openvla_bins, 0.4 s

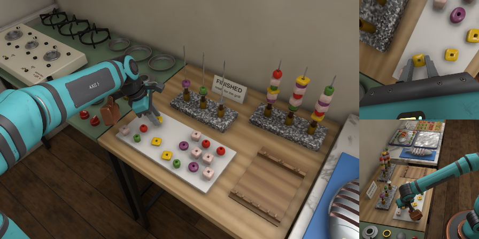R -81 -6 964, 41 62 67, 4 73 -69, 30. Camera 737, -6 -68 -73

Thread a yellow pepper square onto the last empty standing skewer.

166 82 68 127 99 96 67
